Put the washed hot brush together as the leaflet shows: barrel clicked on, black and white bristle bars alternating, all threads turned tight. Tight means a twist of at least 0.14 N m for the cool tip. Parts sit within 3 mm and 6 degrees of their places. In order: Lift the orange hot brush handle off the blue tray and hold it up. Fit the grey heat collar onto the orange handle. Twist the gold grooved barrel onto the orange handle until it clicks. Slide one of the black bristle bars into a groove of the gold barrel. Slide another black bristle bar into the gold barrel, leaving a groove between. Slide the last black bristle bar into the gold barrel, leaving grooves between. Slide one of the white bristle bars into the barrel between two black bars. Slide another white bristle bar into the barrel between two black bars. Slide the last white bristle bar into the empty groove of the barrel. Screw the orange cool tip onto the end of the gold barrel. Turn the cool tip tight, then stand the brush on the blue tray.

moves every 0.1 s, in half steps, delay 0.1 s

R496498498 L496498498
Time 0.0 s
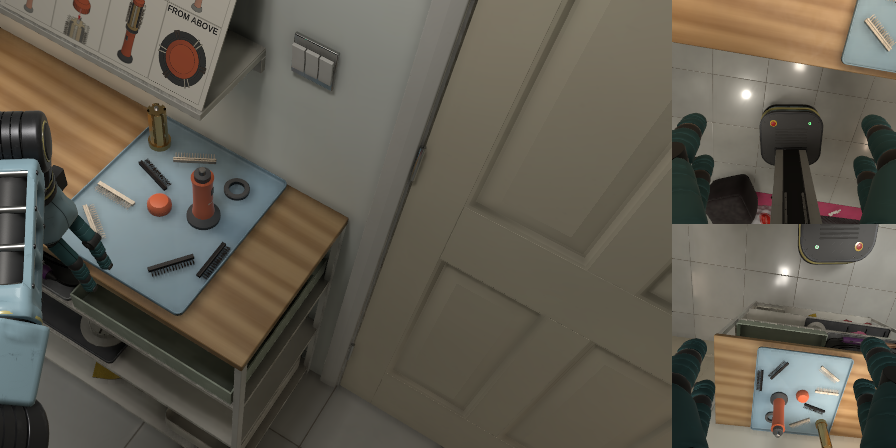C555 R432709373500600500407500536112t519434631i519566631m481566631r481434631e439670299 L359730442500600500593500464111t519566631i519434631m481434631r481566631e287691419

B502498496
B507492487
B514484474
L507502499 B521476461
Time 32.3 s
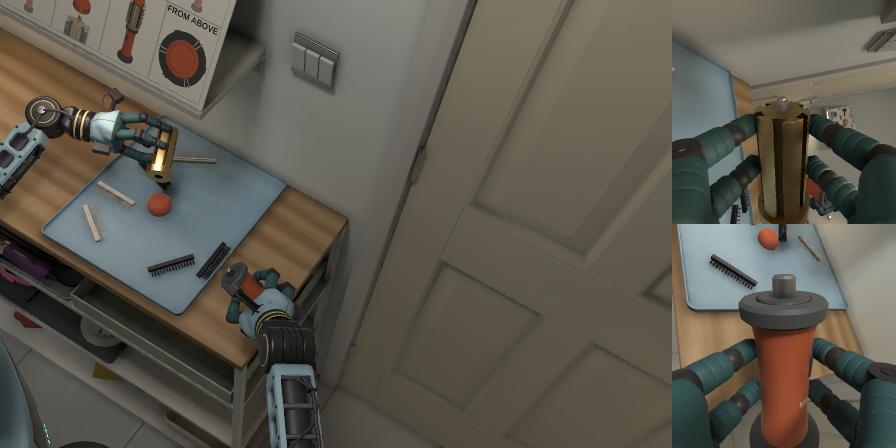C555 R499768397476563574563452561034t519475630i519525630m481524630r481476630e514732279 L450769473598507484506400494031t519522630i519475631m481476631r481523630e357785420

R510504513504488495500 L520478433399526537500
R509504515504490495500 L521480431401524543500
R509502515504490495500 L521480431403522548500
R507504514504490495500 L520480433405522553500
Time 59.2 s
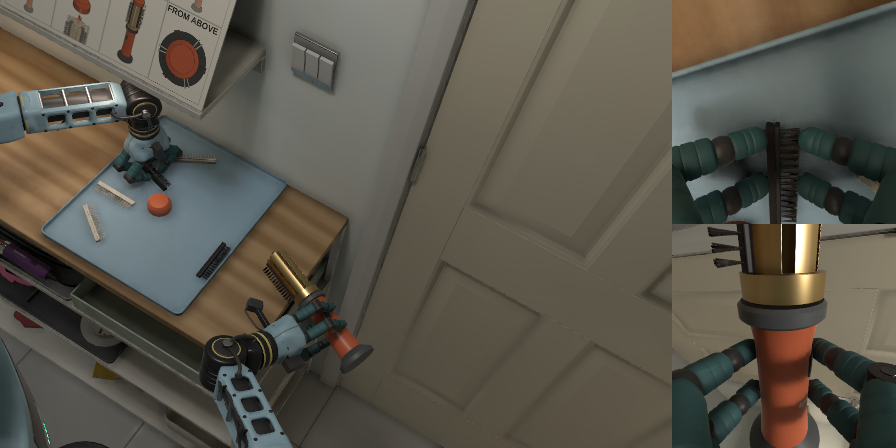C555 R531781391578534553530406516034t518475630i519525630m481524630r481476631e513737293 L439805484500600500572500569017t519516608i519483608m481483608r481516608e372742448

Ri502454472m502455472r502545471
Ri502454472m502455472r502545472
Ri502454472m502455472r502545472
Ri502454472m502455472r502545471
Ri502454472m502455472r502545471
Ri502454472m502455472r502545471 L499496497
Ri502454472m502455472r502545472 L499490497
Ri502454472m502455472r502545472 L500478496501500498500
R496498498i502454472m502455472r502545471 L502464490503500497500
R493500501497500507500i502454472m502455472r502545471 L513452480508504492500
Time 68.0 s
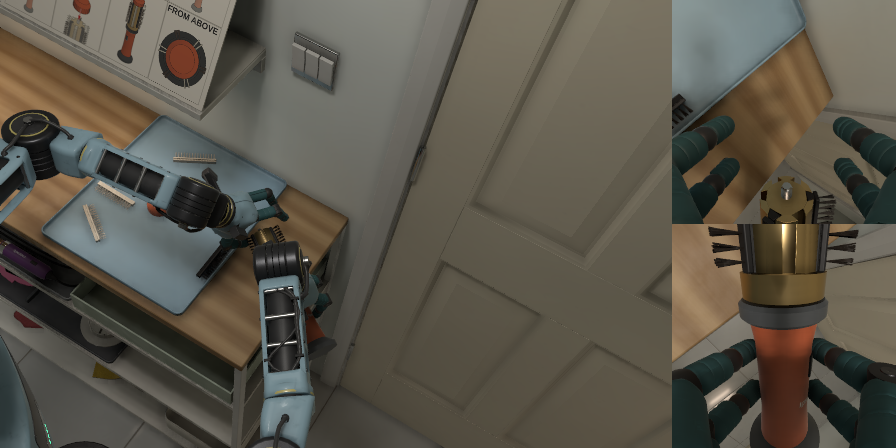C555 R518780396521596518586473542034t518475630i519525630m481524630r481476631e508731309 L497776439547578541574440530095t519556631i519445631m481445631r481563631e401743446

Ri503454472m503455472r503545472 L483490519t500505500i500493500m500494500
Ri503454472m503455472r503545472 L479494524503504503500
Ri503454472m503455472r503545472 L473498528505508509500
Ri503454472m503455472r503545472 L467506527506514516500
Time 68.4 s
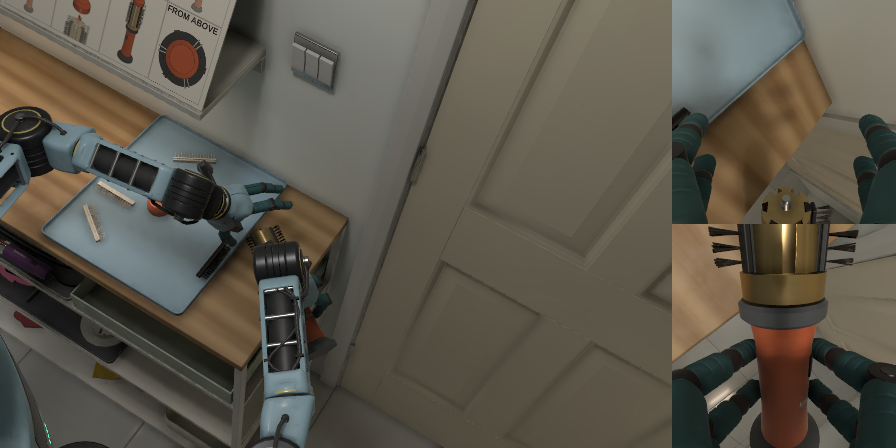C555 R518780396521596518586473542034t518475630i519525630m481524630r481476631e508731309 L494775443547578541575440529111t519565631i519435631m481435632r481566631e397742447

Ri503454472m503455472r503545472 L461510525506520522500
Ri503454471m503455472r503545471 L458516517504524526500
Ri503454471m503455472r503545471 L459516509503526528500
Ri503454472m503455472r503545472 L460516502503526529500
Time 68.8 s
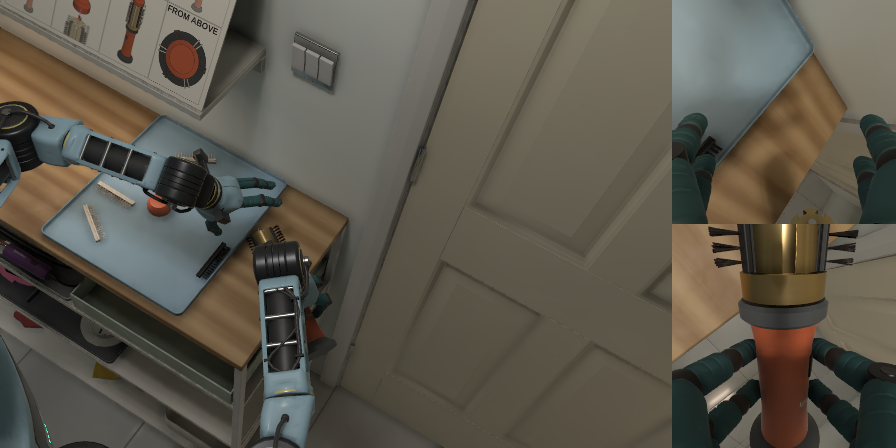C555 R518780396521596518586473542034t518475630i519525630m481524630r481476631e508731309 L488778447541583538585450518111t519565631i519435631m481435632r481566631e392741448

Ri503454472m503455472r503545472 L464516498501528529500
Ri503454472m503455472r503545472 L465516496498528530500
Ri503454471m503455472r503545471 L466518494496528529500
Ri503454471m503455472r503545471 L465518491496528529500
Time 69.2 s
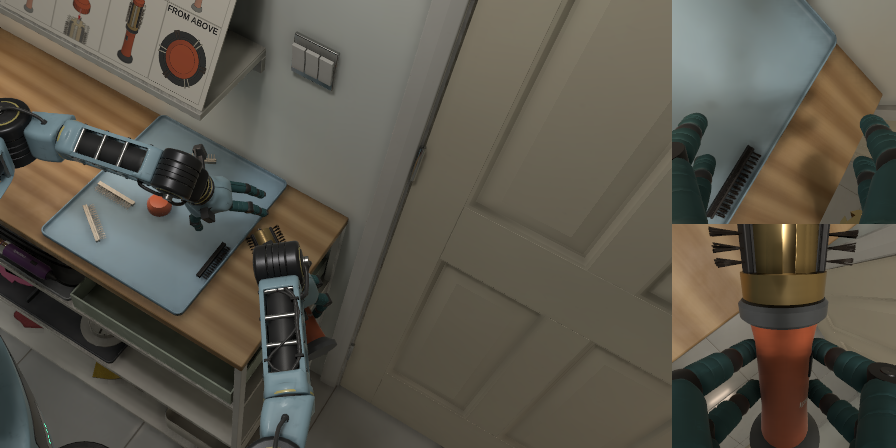C555 R518780396521596518586473542034t518475630i519525630m481524630r481476631e508731309 L482781447532589532594465503111t519565631i519435631m481435632r481566631e390741449

Ri503454472m503455472r503545472 L465518489494528528500
Ri503454472m503455472r503545472 L468516488495528526500
Ri503454472m503455472r503545472 L471516487493528525500
Ri503454471m503455472r503545471 L471518486492528525500
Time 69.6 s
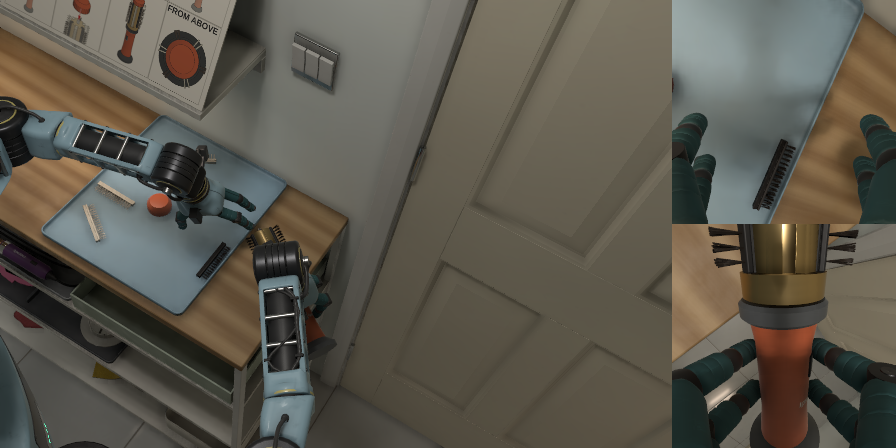C555 R518780396521596518586473542034t518475630i519525630m481524630r481476631e508731309 L476784445523594524597480488111t519565631i519435631m481435632r481566631e389740449

Ri503454471m503455472r503545471 L472518484491528527500
Ri503454472m503455472r503545472 L472518484489528526500
Ri503454472m503455472r503545472 L475518483488528523500e512496498
Ri503454472m503455472r503545472 L476518479486528522500
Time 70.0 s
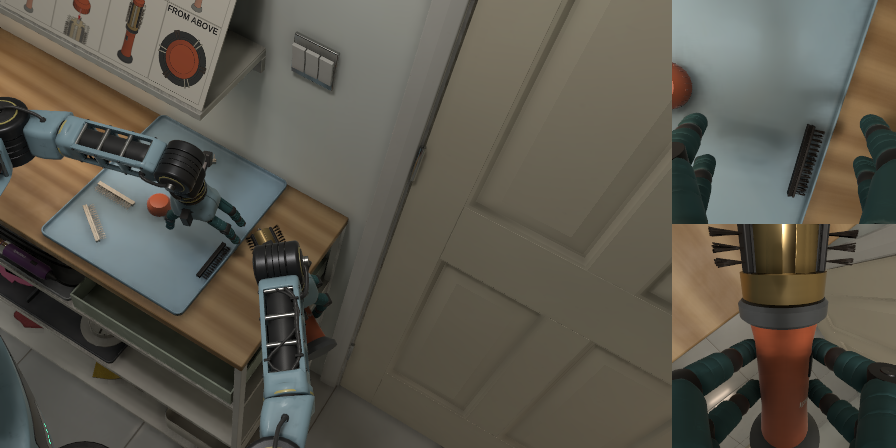C555 R518780396521596518586473542034t518475630i519525630m481524630r481476631e508731309 L471788443512598516596493473111t519565631i519435631m481435632r481566631e390740449

Ri503454471m503455472r503545471 L480520476487528520500
Ri503454471m503455472r503545471 L482520475485526520500
Ri503454472m503455472r503545472 L489518476486522518500
Ri503454472m503455472r503545472 L492514477488514512500
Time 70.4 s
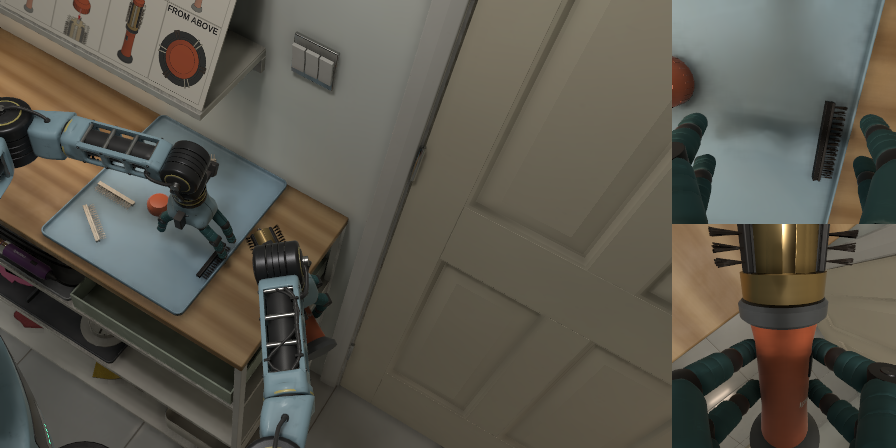C555 R518780396521596518586473542034t518475630i519525630m481524630r481476631e508731309 L468791439502600506591501458111t519565631i519435631m481435632r481566631e392741448

Ri503454472m503455472r503545472 L497510481492510508500
Ri503454471m503455472r503545471 L497506486496504505500
Ri503454471m503455472r503545471
Ri503454472m503455472r503545472
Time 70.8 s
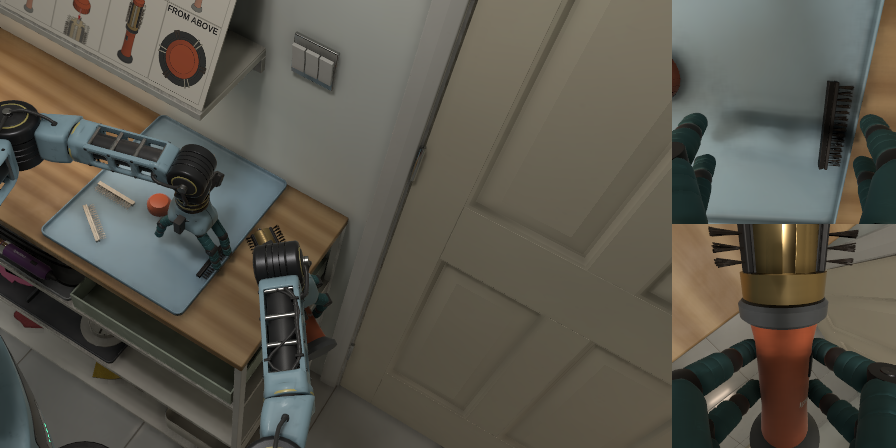C555 R518780396521596518586473542034t518475630i519525630m481524630r481476631e508731309 L467793436497600502588503453111t519565631i519435631m481435632r481566631e393741448

Ri503454472m503455472r503545472
Ri503454472m503455472r503545472
Ri503454471m503455472r503545471
Ri503454471m503455472r503545471 L498502499
Ri503454472m503455472r503545472 L498508504
Ri503454472m503455472r503545472 L498512504
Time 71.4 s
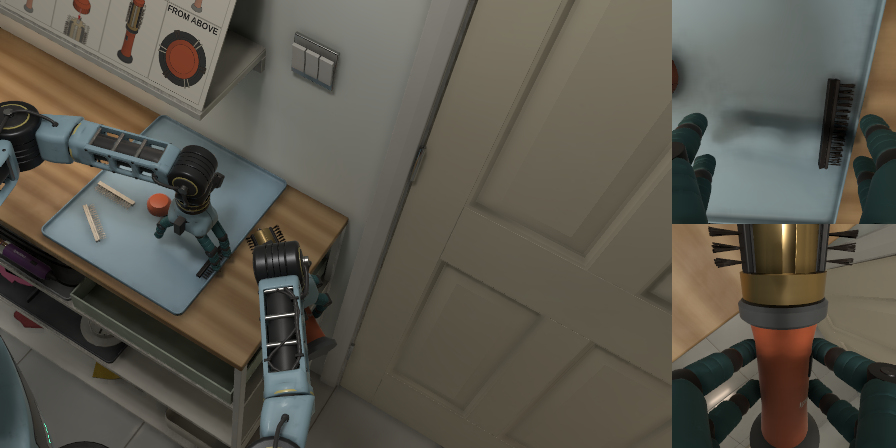C555 R518780396521596518586473542034t518475630i519525630m481524630r481476631e508731309 L467794436497600501588504453111t519565631i519435631m481435632r481566631e393742448

Ri503454471m503455472r503545471 L498514504501502498500
Ri503454471m503455472r503545471 L498510499
Ri503454472m503455472r503545472 L498506499
Ri503454472m503455472r503545472
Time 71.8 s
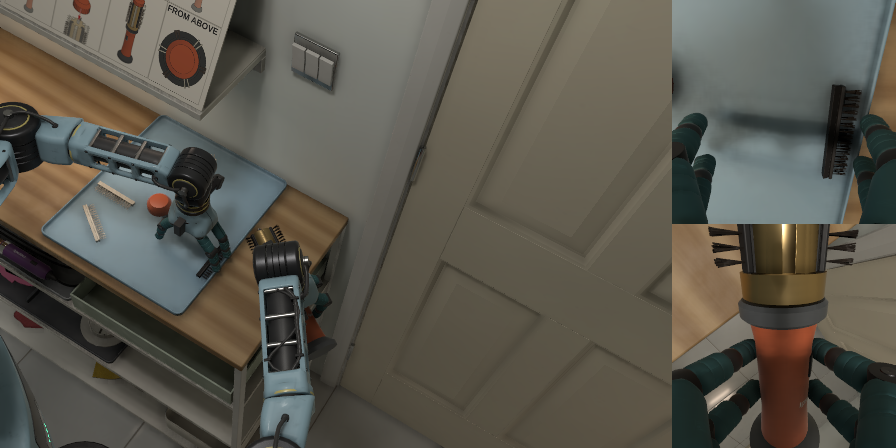C555 R518780396521596518586473542034t518475630i519525630m481524630r481476631e508731309 L467796437497600502588503452111t519565631i519435631m481435632r481566631e393742448

Ri503454471m503455472r503545471
Ri503454471m503455472r503545471
Ri503454472m503455472r503545472
Ri503454472m503455472r503545472 Lr500499500
Ri503454471m503455472r503545471
Ri503454471m503455472r503545471 L499500497t500500499
Ri503454471m503455472r503545471
Ri503454472m503455472r503545472 L497502497
Ri503454472m503455472r503545472 L494502499
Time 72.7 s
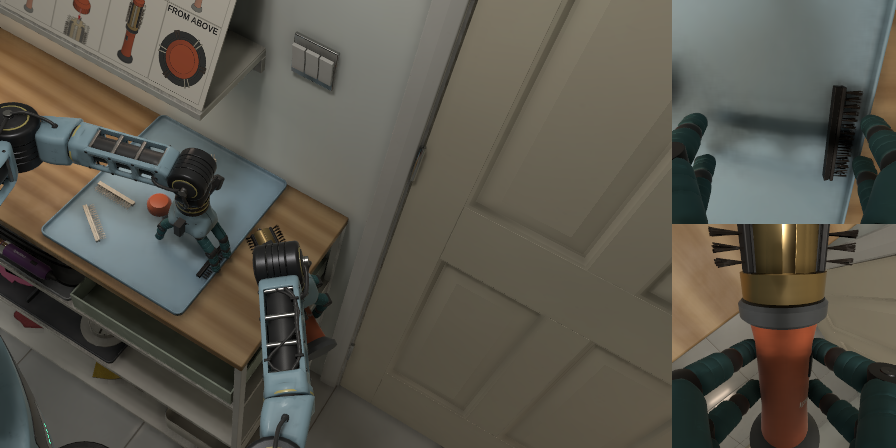C555 R518780396521596518586473542034t518475630i519525630m481524630r481476631e508731309 L467797437497600502588503452111t519565631i519435631m481435632r481565631e393742448

Ri503454471m503455472r503545471 L490500502t500500501
Ri503454471m503455472r503545471 L485500504
Ri503454471m503455472r503545471 L482500507r500499501
Ri503454472m503455472r503545472 L478500510
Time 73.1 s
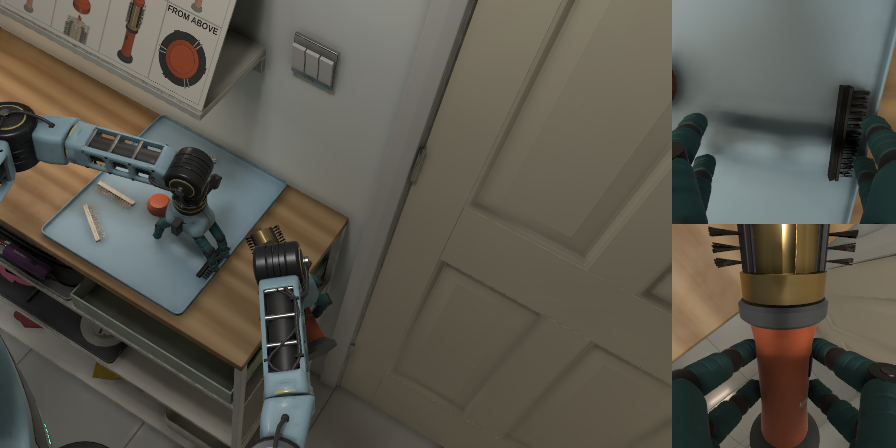C555 R518780396521596518586473542034t518475630i519525630m481524630r481476631e508731309 L465797438498600502588503452111t519566631i519435631m481435632r481566631e390742448

Ri503454472m503455472r503545472 L478498510t500499500
Ri503454471m503455472r503545471 L478498510
Ri503454471m503455472r503545471 L479500508
Ri503454471m503455472r503545471 L482500507t500499500
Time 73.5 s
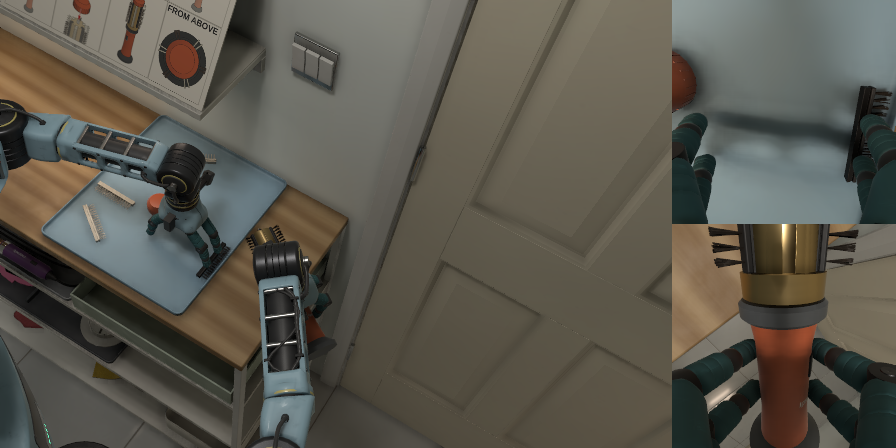C555 R518780396521596518586473542034t518475630i519525630m481524630r481476631e508731309 L462797440498600502588503452111t519565631i519435631m481435632r481566631e387742449

Ri503454472m503455472r503545472 L484500506r500499500
Ri503454472m503455472r503545472
Ri503454471m503455472r503545471 L494500499
Ri503454471m503455472r503545471 Lt500501500
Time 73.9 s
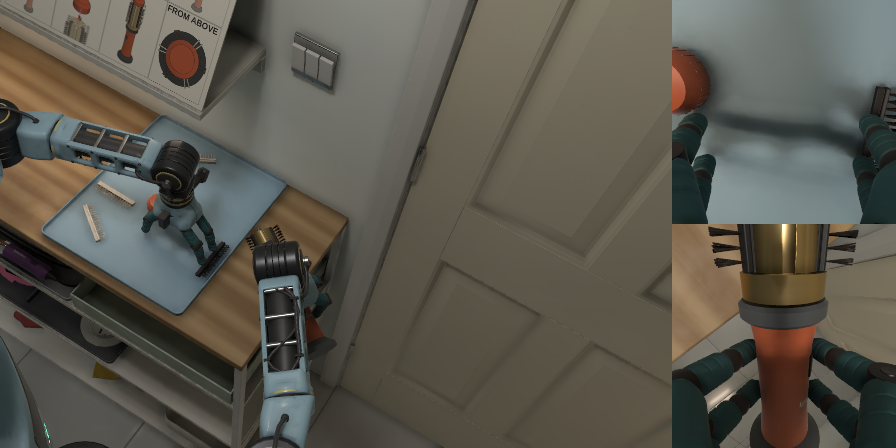C555 R518780396521596518586473542034t518475630i519525630m481524630r481476631e508731309 L460797441498600501588503452111t519564631i519435631m481435632r481565631e385742449

Ri503454471m503455472r503545471
Rt499531485i503454472m503455472r503545472
Ri503454472m503455472r503545472
Ri503454472m503455472r503545472
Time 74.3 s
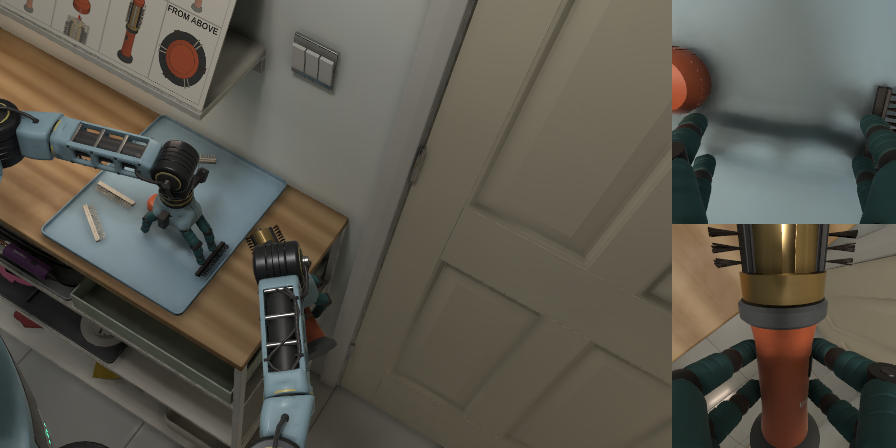C555 R518780396521596518586473542034t517475630i519525630m481524630r481476631e508731309 L460797441497600502588503452111t519565631i519435631m481435632r481565631e385742449

Ri503454472m503455472r503545472
Ri503454472m503455472r503545472 Lt500497500i500503500m500502500r500496500
Ri503454472m503455472r503545472 L499498497t500488500i500512500m500511500r500488500
Ri503454472m503455472r503545472 L499496497r500488500
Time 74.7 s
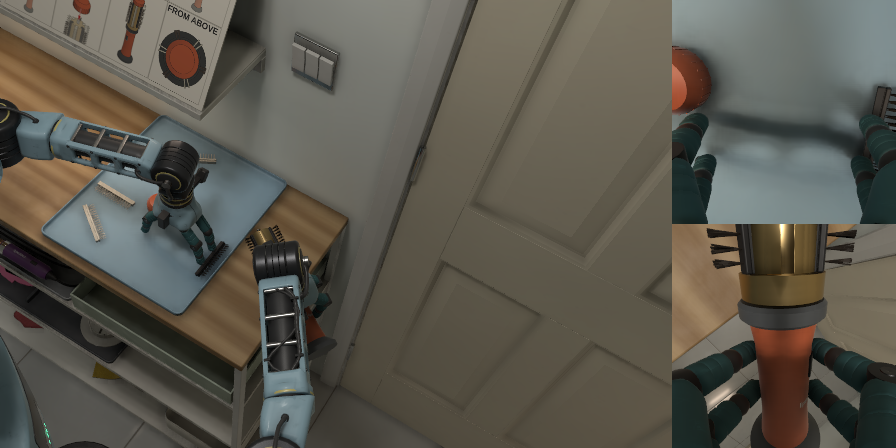C555 R518780396521596518586473542034t517475630i519525630m481525630r481476631e508731309 L460797441497600502588503452105t519560631i519439632m481439632r481560631e385742449

Ri503454472m503455472r503545472 Lt500489499i500511499m500510499r500489499
Ri503454472m503455472r503545472 Lt500489499i500510499m500509499r500489499
Ri503454472m503455472r503545472 Lt500488494i500511497m500510499r500488494
Ri503454472m503455472r503545472 Lt500486487i500512490m500511493r500487488
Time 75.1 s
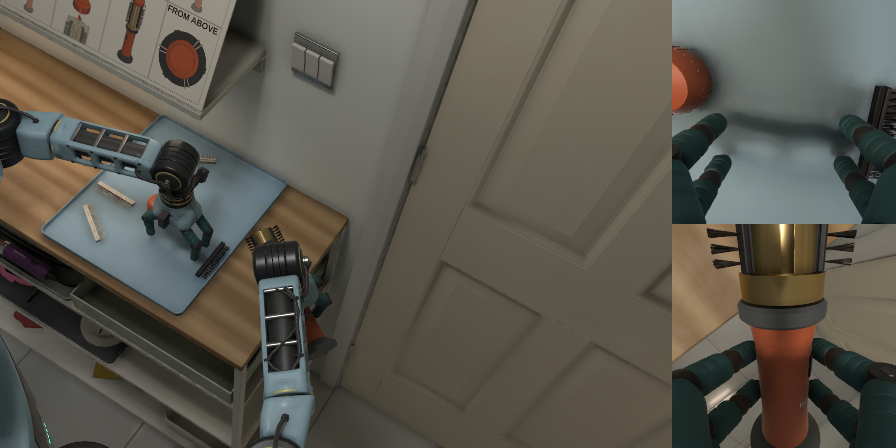C555 R518780396521596518586473542034t517475630i519525630m481525630r481476631e508731309 L460797441497600502588503452075t519545629i519453630m481451631r481545630e385742449

Ri503454472m503455472r503545472 Lt500484483i500516484m500512487r500483483
Ri503454472m503455472r503545472 Lt500487486i500515484m500516483r500486485
Ri503454472m503455472r503545472 Lt500490490i500512487m500514485r500490489
Ri503454472m503455472r503545472 Lt500497496i500509491m500510489r500493493
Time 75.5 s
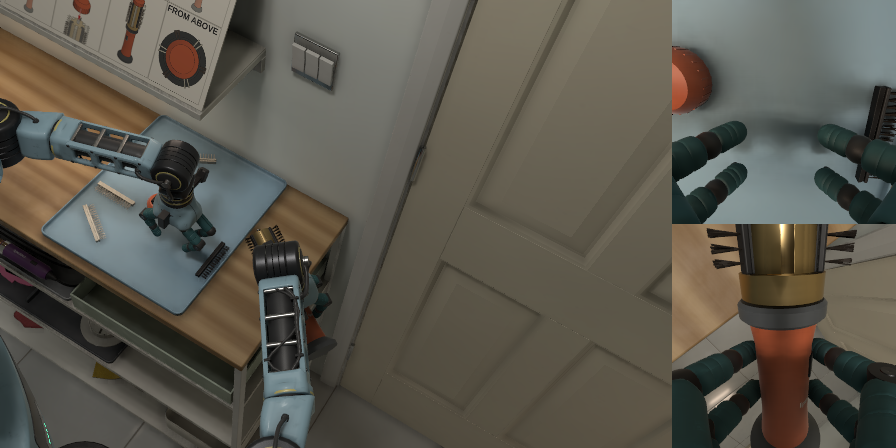C555 R518780396521596518586473542034t517475630i519525630m481525630r481476631e508731309 L460797441497600502588503452039t519527611i519471614m481469615r481528613e385742449

Ri503454472m503455472r503545472 Lt500497498i500503497m500507494r500498498
Ri503454472m503455472r503545472 Li500503498m500502497r500498498
Ri503454472m503455472r503545472 Lt500499500i500501500m500501500r500499500
Ri503454472m503455472r503545472 Lt500498499i500504498m500503499r500496498
Ri503454472m503455472r503545472 Lt500499499i500501499m500501499r500499499
Ri503454472m503455472r503545472
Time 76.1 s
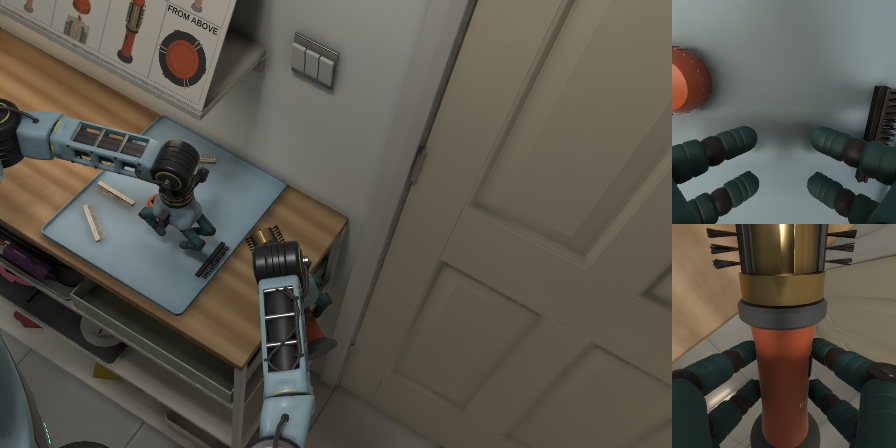C555 R518780396521596518586473542034t517475630i519525630m481525630r481476631e508731309 L460797441497600502588503452030t519523609i519477609m481476609r481523609e385742449

Rt501531486i503454472m503455472r503545472 L499496497r500501500
Ri503454472m503455472r503545472 L499494497
Ri503454472m503455472r503545472 L499492497m500501500
Rt500531485i503454471m503455472r503545471 L499490497
Ri503454471m503455472r503545471 L499490497
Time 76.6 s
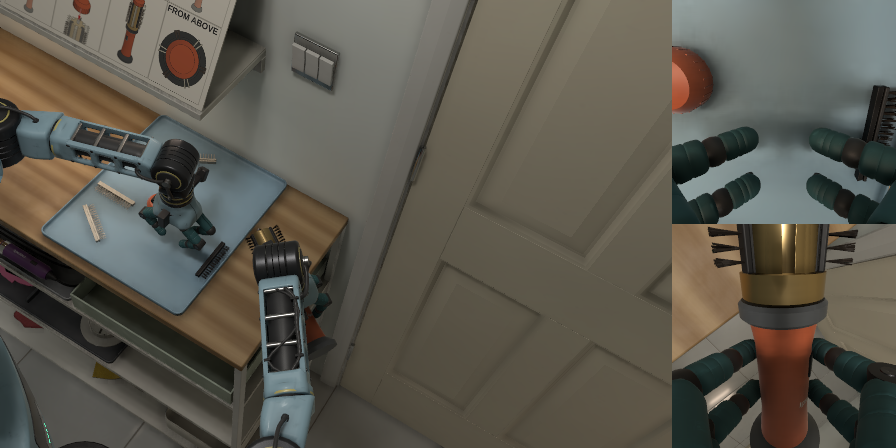C555 R518780396521596518586473542034t518475630i519525630m481524630r481476631e508731309 L460796441497600502588503452030t519523608i519476609m481476609r481524609e385742449

Ri503454471m503455472r503545471 L499490497
Ri503454472m503455472r503545472 L499490497
Ri503454472m503455472r503545472 L501490498
Ri503454472m503455472r503545472 L503490497
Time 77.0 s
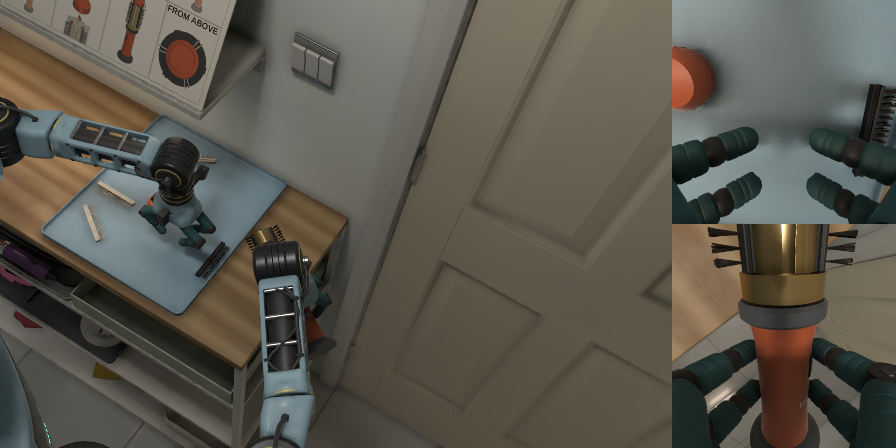C555 R518780396521596518586473542034t518475630i519525630m481524630r481476631e508731309 L460795441497600502588503452030t519523608i519476609m481477609r481524609e385741449

Ri503454472m503455472r503545472 L508490497
Ri503454472m503455472r503545472 L512492497499500502500
Ri503454472m503455472r503545472 L515494496497500501500
Ri503454472m503455472r503545472 L518496494498500499500
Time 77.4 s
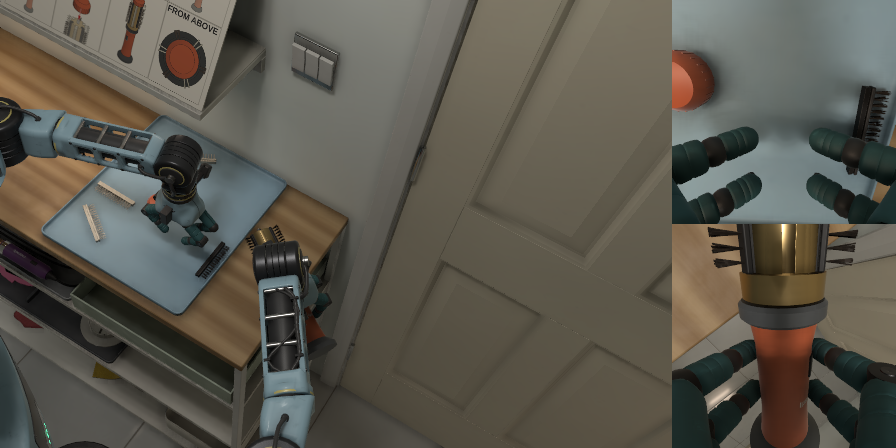C555 R518780396521596518586473542034t518475630i519525630m481524630r481476631e508731309 L462794441497600501588503452030t519523608i519476609m481477609r481524609e387741449

Ri503454472m503455472r503545472 L518498493
Ri503454472m503455472r503545472 L518500493
Ri503454472m503455472r503545472 L518502493
Ri502454472m503455472r503545472 L520502493499500497500
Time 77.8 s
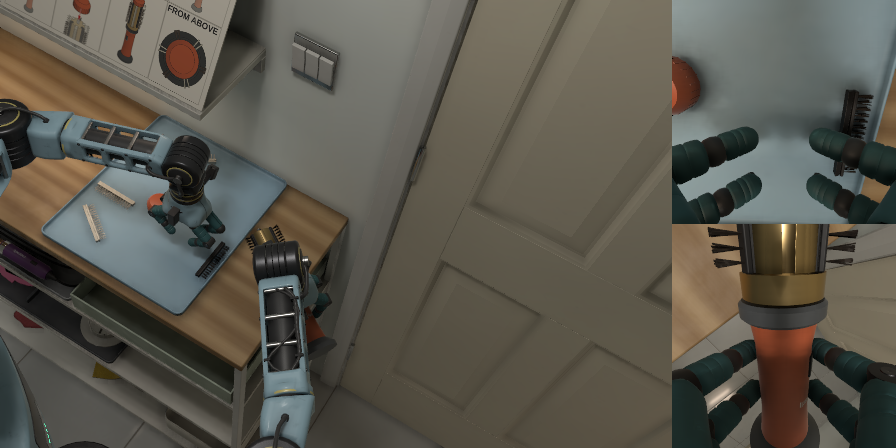C555 R518780396521596518586473542034t518475630i519525630m481524630r481476631e508731309 L465794441497600500588503452030t519523608i519476609m481477609r481524609e390742448

Ri502454472m502455472r502545472 L520502493
Ri502454472m502455472r502545472 L518504493
Ri502454472m502455472r502545472 L518504493
Ri502454472m502455472r502545472 L518506493
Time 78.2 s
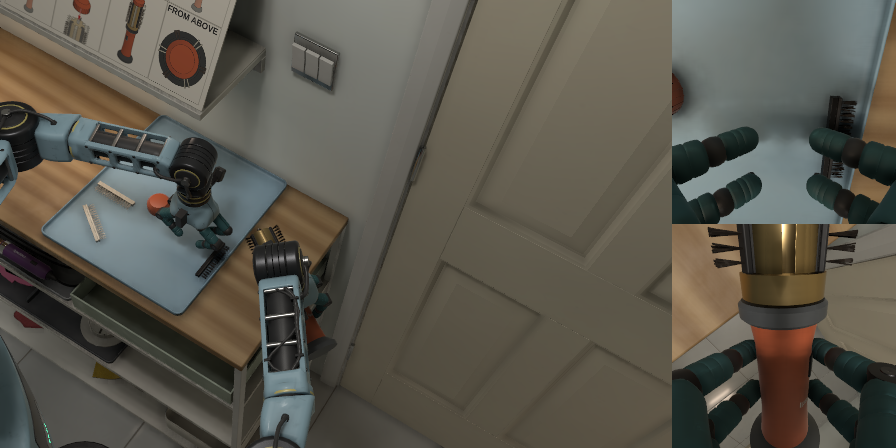C555 R518780396521596518586473542034t518475630i519525630m481524630r481476631e508731309 L469795440498600500588502452030t519523608i519476609m481477609r481524609e393742448

Ri502454472m502455472r502545472 L518506494501498498500
Ri502454472m502455472r502545472 L516506494
Ri502454472m502455472r502545472 L515506496
Ri502454472m502455472r502545472 L511504496501500498500
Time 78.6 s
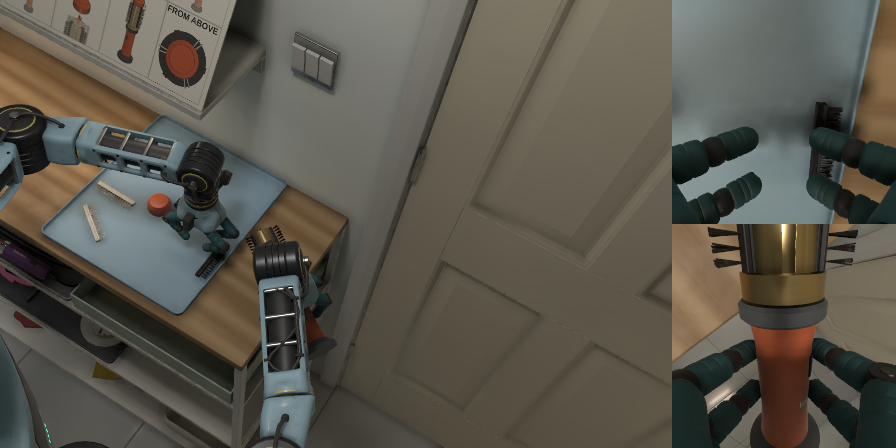C555 R518780396521596518586473542034t518475630i519525630m481524630r481476631e508731309 L472796439499600500588501453030t519523608i519476609m481477609r481524609e396743447

Ri502454472m502455472r502545472 L508502497
Ri502454472m502455472r502545472
Ri502454472m502455472r502545472 L501500498501500498500
Ri502454472m502455472r502545472
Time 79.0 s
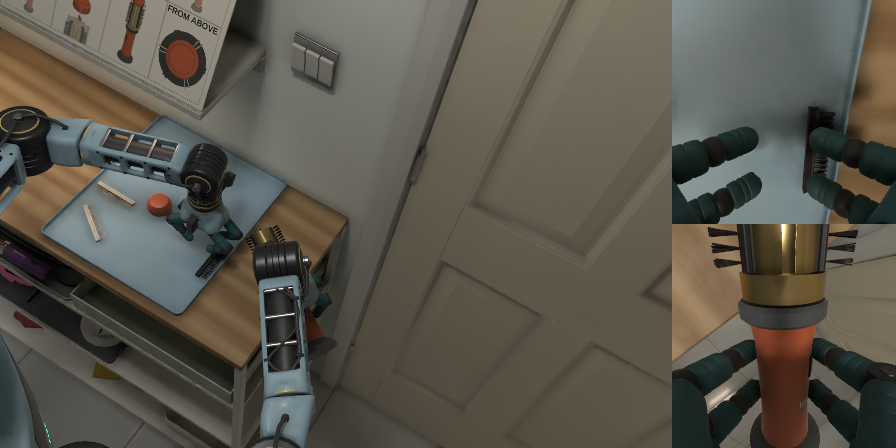C555 R518780396521596518586473542034t518475630i519525630m481524630r481476631e508731309 L473797439499600500588501453030t519523608i519476609m481477609r481524609e397743447

Ri502454472m502455472r502545472
Ri502454472m502455472r502545472 L499498497
Ri502454472m502455472r502545472
Ri502454472m502455472r502545472 L500496496500502500500t500507506i500493506m500493506r500507506
Ri502454472m502455472r502545472 L501494494500506500500t500518517i500480520m500480520r500520520
Ri502454472m502455472r502545472 L503490493501514498500t500530521i500472521m500472521r500528521
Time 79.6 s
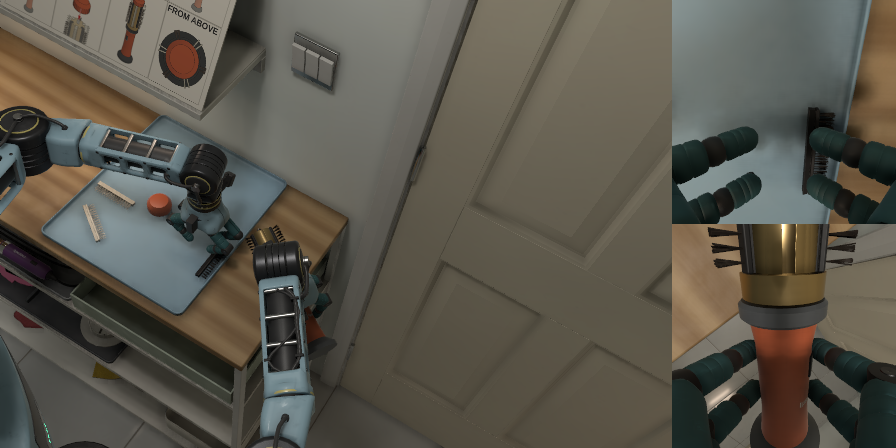C555 R518780396521596518586473542034t518475630i519525630m481524630r481476631e508731309 L473797439500600500588500452038t519527613i519473613m481473613r481527612e397743447

Ri502454472m502455472r502545472 L504488491503524499500t500527514i500472514m500472514r500528514
Ri502454472m502455472r502545472 L505486489503536499500m500481505
Ri502454472m502455472r502545472 L502484490503544499500t500507501
Ri502454472m502455472r502545472 L502486490502550501500
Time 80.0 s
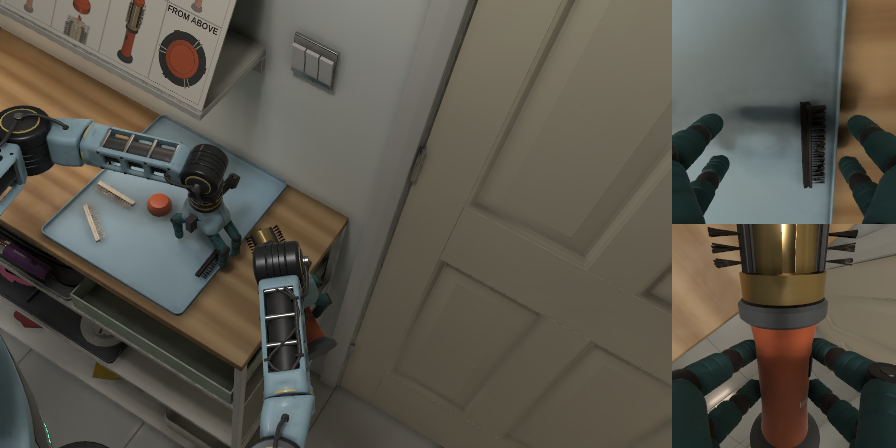C555 R518780396521596518586473542034t518475630i519525630m481524630r481476631e508731309 L474795438500600501580500440098t518558631i519443631m481443631r481557631e398742447

Rt500531486i502454472m502455472r502545472 L499486491502552501500
Ri502454472m502455472r502545472 L499488493500552500500
Ri502454472m502455472r502545472 L497490492500552500500
Ri502454472m502455472r502545472 L496492494500552500500
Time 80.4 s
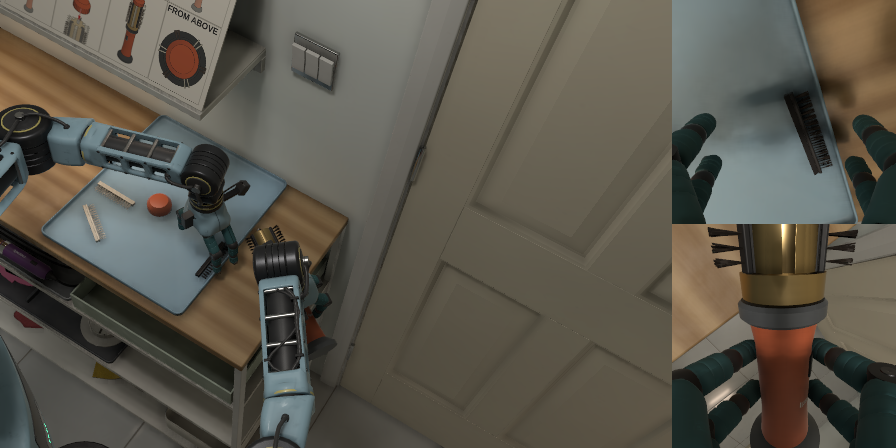C555 R518780396521596518586473542034t518475630i519525630m481524630r481476631e508731309 L474793437500600501558501419102t518559631i519441631m481441631r481559631e398742447

Ri502454472m502455472r502545472 L496492494502554501500
Ri502454472m502455472r502545472 L496494494502554501500
Ri502454472m502455472r502545472 L496494494500554500500
Ri502454472m502455472r502545472 L494494493500552500500
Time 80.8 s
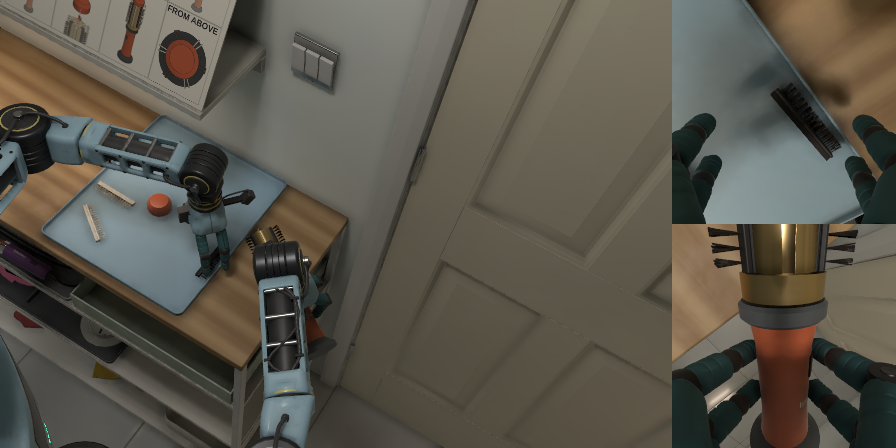C555 R518780396521596518586473542034t518475630i519525630m481524630r481476631e508731309 L474792436500600502530502405102t518559631i519441631m481441631r481559631e398741447

Ri502454472m502455472r502545472 L494494493500552500500
Ri502454472m502455472r502545472 L494496493500552500500
Ri502454472m502455472r502545472 L496496494500552500500
Ri502454472m502455472r502545472 L496498494500552500500
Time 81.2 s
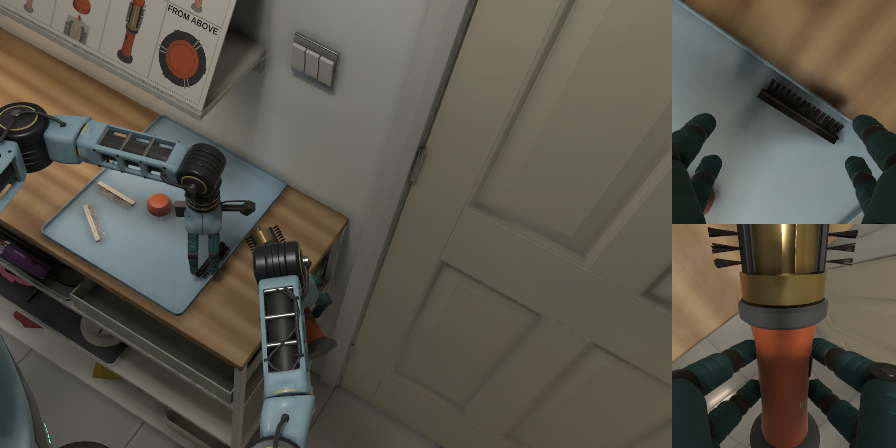C555 R518780396521596518586473542034t518475630i519525630m481524630r481476631e508731309 L473792436501600501499501400102t518559631i519441631m481441631r481559631e397741447

Ri502454472m502455472r502545472 L495500491501554503500
Ri502454472m502455472r502545472 L495502491499552502500
Ri502454472m502455472r502545472 L498506490499548502500
Ri502454472m502455472r502545472 L499510491500540500500
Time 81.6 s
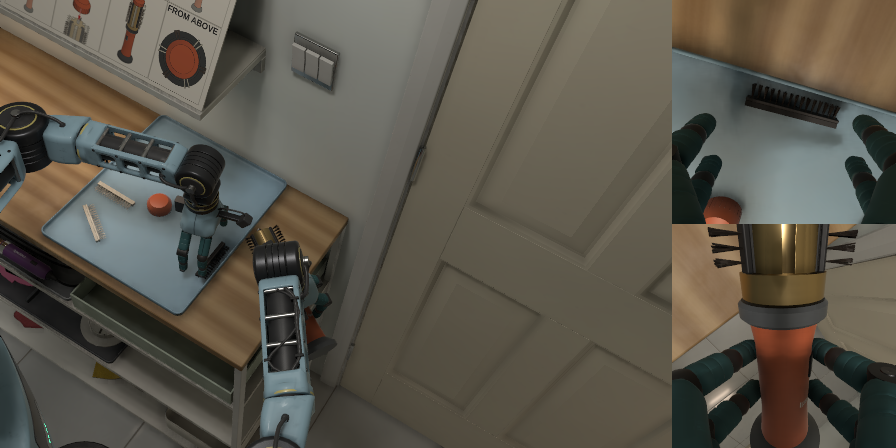C555 R518780396521596518586473542034t518475630i519525630m481524630r481476631e508731309 L472792435500600501469501405102t518559631i519441631m481441631r481559631e397741447

Ri502454472m502455472r502545472 L499512491500530500500
Ri502454472m502455472r502545472 L499508493500520500500
Ri502454472m502455472r502545472 L498504495
Ri502454472m502455472r502545472
